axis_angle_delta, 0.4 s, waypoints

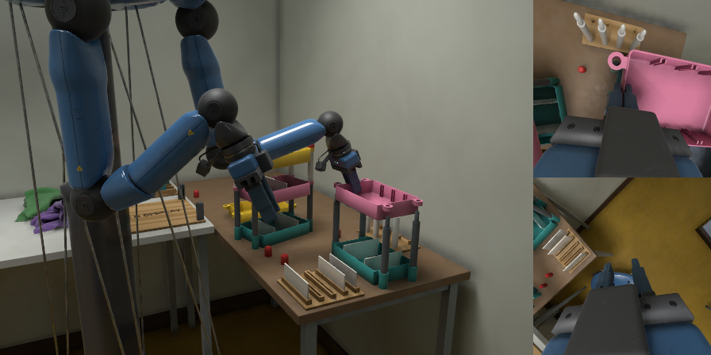R 420 -124 324, 42 12 -90, 26 -97 0, 34. L 473 449 215, 31 27 -91, 72 -69 4, 7. Base. Camera 746 -944 636, -36 89 -27, 93 37 -1

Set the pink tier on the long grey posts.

right position: 0.0 0.0 0.0
left position: 0.1 -0.1 -2.2; rotation: -0.56 -0.81 -0.18 0.3; gripper: 0.0
base: 0.0 0.0 0.0
